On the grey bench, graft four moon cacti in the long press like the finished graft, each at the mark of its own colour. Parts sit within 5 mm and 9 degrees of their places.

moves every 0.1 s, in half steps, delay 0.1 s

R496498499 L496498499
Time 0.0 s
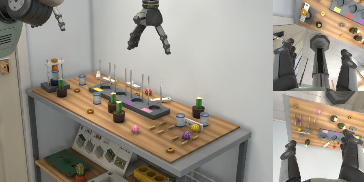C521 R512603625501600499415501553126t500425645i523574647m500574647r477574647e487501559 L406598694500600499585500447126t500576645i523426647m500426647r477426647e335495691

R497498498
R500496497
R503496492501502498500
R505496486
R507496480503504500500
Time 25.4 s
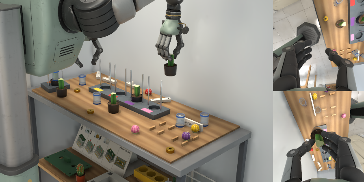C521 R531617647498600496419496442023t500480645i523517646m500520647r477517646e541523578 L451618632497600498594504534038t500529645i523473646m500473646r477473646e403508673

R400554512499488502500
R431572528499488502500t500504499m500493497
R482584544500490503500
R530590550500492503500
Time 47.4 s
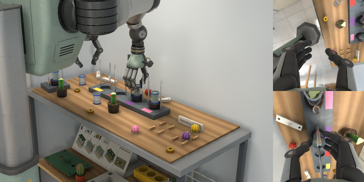C521 R502661679500600493427496432033t500475645i523521646m500525647r477521646e507555616 L451618632497600498594504534038t500529645i523473646m500473646r477473646e403508673

Rt500498500m500501500
R498496496t500497500i500504500m500503500r500504500
R498488496t500493500i500509500m500506500r500509500
R500464497t500493500i500509500r500509500
R500434497
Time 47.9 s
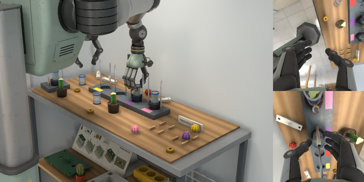C521 R501660679500600493427495432040t500471645i523525646m500529647r477525646e507555616 L451618632497600498594504534038t500529645i523473646m500473646r477473646e403508673

R501400496i500504500r500504500
R500384487
R499414452
R496458412502500501500
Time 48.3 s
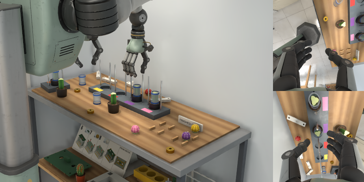C521 R502641679500600494427496432048t500466645i523532646m500532647r477532646e511542613 L451618632497600498594504534038t500529645i523473646m500473646r477473646e403508673

R499504389
R499536379
R496552376500500500500
R494552378502500501500e563522437
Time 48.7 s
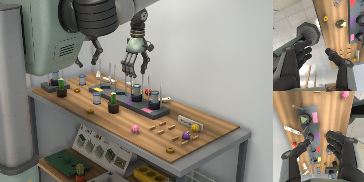C521 R501640657500600495427497432048t500466645i523532646m500532647r477532646e530539599 L451618632497600498594504534038t500529645i523473646m500473646r477473646e403508673

R493552377
R493552377
R494552378500500500500
R497554385
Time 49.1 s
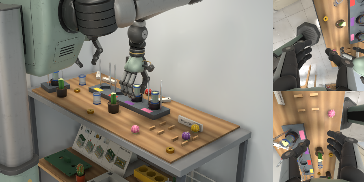C521 R500651630499600496427497432048t500466645i523532646m500532647r477532646e543544584 L451618632497600498594504535038t500529645i523473646m500473646r477473646e403508673

R497560408
R496560439e512538481
R496548472e505528496
R496530492e502520501
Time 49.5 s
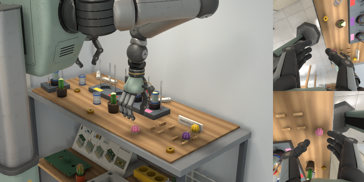C521 R499664610499600497427497432048t500466645i523532646m500532647r477532646e549553575 L452618632497600498594504535038t500529645i523473646m500473646r477473646e403508673

R498514499e502510501
Re499504502
hold
hold
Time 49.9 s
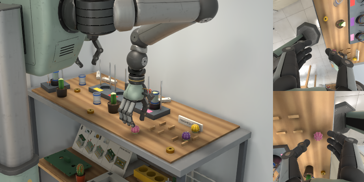C521 R499668610499600497427497432048t500466645i523532646m500532647r477532646e549555575 L451618632497600498594504535038t500529645i523473646m500473646r477473646e404508673

hold
hold
R496498502
hold
R496498499
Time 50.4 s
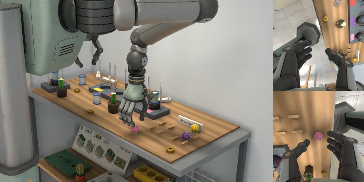C521 R499668610499600497427497432048t500466645i523532646m500532647r477532646e549556576 L451618632497600498594504534038t500529645i523473646m500473646r477473646e404508673

hold
hold
hold
R500516497t500501500m500498499
R501532496502500501500t500505500i500498500m500497499r500498500
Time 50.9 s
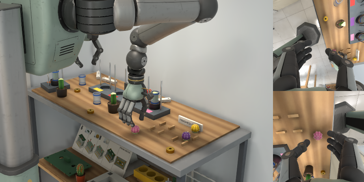C521 R499668610499600497427497432048t500466645i523532646m500532647r477532646e549556576 L451618632497600498594504534038t500529645i523473646m500473646r477473646e404508673

R500538497t500501500i500500501m500499499r500500501
R500534500i500499500m500501500r500499500
R498522499
hold
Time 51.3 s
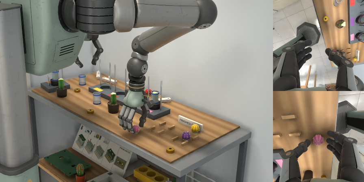C521 R499676610498600497427497432045t500468645i523532647m500530646r477532647e549561576 L451618632497600498594504535038t500529645i523473646m500473646r477473646e404508673

R498498499
hold
Rt500501500i500499500m500499500r500499500
Rt500505500i500495500m500495500r500495500
Rt500508500i500492500m500492500r500492500
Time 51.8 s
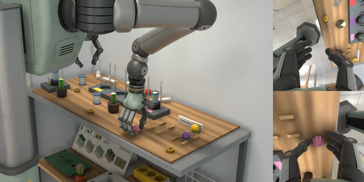C521 R499677609498600497427497432045t500468645i523531646m500531646r477531646e549562576 L451618632497600498594504534038t500529645i523473646m500473646r477473646e404508673

Rt500511500i500490500m500489500r500490500
Rt500502500i500499500m500499500r500499500
Rt500505499i500498500m500498500r500498500
Rm500498499
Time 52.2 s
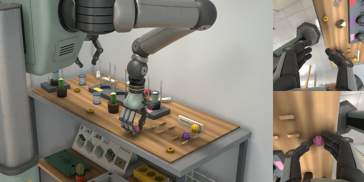C521 R499677609498600497427497432032t500475645i523524646m500525647r477524646e549562576 L451618632497600498594504535038t500529645i523473646m500473646r477473646e404508673

Rt500505499i500497500r500497500
Rm500496499
Rm500495499
Rt500504499
R499494502i500499499r500499499
R500472507
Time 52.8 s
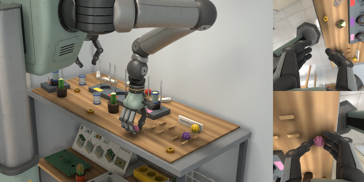C521 R499677609498600497427497432030t500477644i523521646m500525647r477521646e549562576 L451618632497600498594504534038t500529645i523473646m500473646r477473646e404508673

R502448517i500499500m500494499r500499500e501458506
R505430546e493448520
R511424576
R515424594498500499500
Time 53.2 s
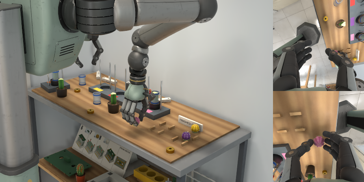C521 R500667615498600498427497432030t500477644i523520646m500525647r477520646e548554577 L451618632497600498594504535038t500529645i523473646m500473646r477473646e404508673

R517430600 L497500500
R522436604498500499500
R532444604498500499500
R548458599e458474549
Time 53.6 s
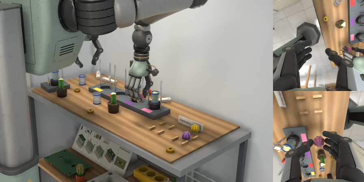C521 R505652636499600496427497432030t500477644i523520646m500525647r477520646e542545586 L451618632497600498594504535038t500529645i523473646m500473646r477473646e404508673

R561474591
R559496572
R548514549
R528522523
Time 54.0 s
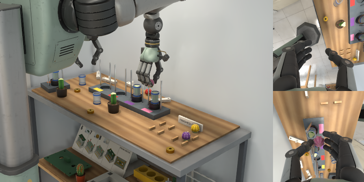C521 R517647656499600495427496432030t500477644i523520646m500525647r477520646e535542595 L451618632497600498594504534038t500529645i523473646m500473646r477473646e403508673

R508520503
hold
R498502496501500498500
hold
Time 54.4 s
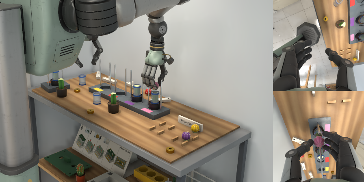C521 R521651659499600495427496432030t500477644i523520646m500525647r477520646e533545597 L451618632497600498594504534038t500529645i523473646m500473646r477473646e403508673

hold
hold
R498498499
R498502499
R497508498
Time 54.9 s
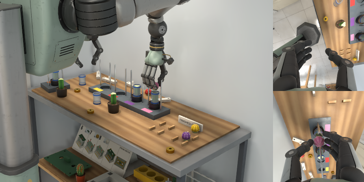C521 R521651659500600496427497432030t500477644i523520646m500525647r477520646e533545597 L451618632497600498594504534038t500529645i523473646m500473646r477473646e403508673

R498514496
R500516497
R500512497
hold
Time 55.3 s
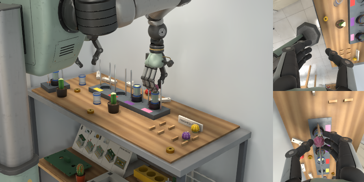C521 R521654659500600496427497432030t500477644i523520646m500525647r477520646e533547598 L451618632497600498594504534038t500529645i523473646m500473646r477473646e403508673

hold
Rt500503500m500495499
Rt500501500m500498500
Rt500499500m500501500
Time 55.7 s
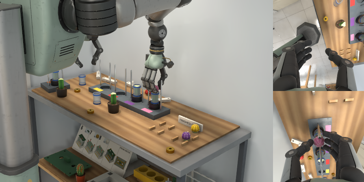C521 R521655659500600496427497432030t500477644i523520646m500525647r477520646e533548598 L451618632497600498594504535038t500529645i523473646m500473646r477473646e403508673

Ri500501500r500501500
Rt500499500i500502500m500501500r500502500
Rt500499500m500501500
Rt500497500i500504500m500503500r500504500
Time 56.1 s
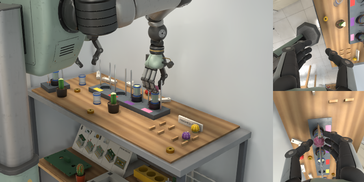C521 R521655659500600496427497432033t500476645i523521646m500526647r477521646e533548598 L451618632497600498594504534038t500529645i523473646m500473646r477473646e403508673

Rt500493500i500508500m500506500r500508500
Rt500493500i500509500m500506500r500509500
Rt500494500m500503499
hold
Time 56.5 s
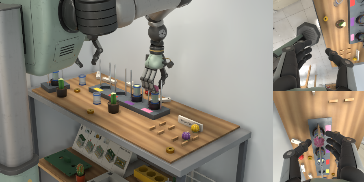C521 R521655659500600496427497432044t500470645i523529646m500531647r477529646e533548598 L451618632497600498594504534038t500529645i523473646m500473646r477473646e403508673

hold
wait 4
R498498496
hold
hold
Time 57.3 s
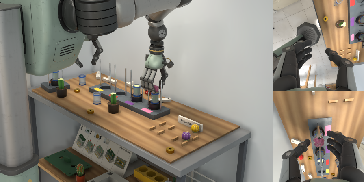C521 R521655659500600496427497432046t500467645i523531646m500531646r477531646e533548597 L451618632497600498594504534038t500529645i523473646m500473646r477473646e403508673

hold
Rt500497501i500504501m500502501r500504501
Rt500487504i500519503m500512504r500519503
Rt500476504i500545498m500527503r500545498
Rt500466501i500558488m500536500r500558488
Rt500469498i500550481m500530497r500550481
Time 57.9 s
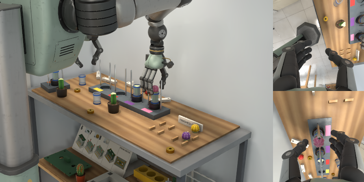C521 R521655659500600496427497432069t500457648i523551649m500544650r477551649e533547597 L451618632497600498594504534038t500529645i523473646m500473646r477473646e403508673

Ri500524488r500524488
Rt500488496i500513490r500513491
Ri500507494r500507494
hold
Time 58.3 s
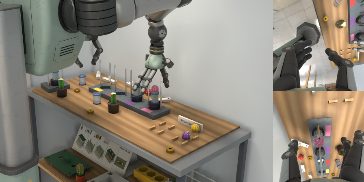C521 R521655659500600496427497432126t500428647i523598633m500573647r477598633e533548597 L451618632497600498594504534038t500529645i523473646m500473646r477473646e403508673

R500490493t500501499m500497500r500502498
R504474485t500505500m500494500
R514472465t500509500m500491500
R527484435t500510500m500490500
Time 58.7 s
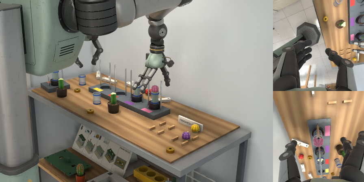C521 R521652658500600496427497432124t500428645i523603629m500570647r477600631e535546596 L451618632497600498594504534038t500529645i523473646m500473646r477473646e403508673

R535498414t500510499m500490499
R538508406t500508499m500490499
R540514405t500506500m500490500e546496422
R537516408t500506500m500490500e539498425
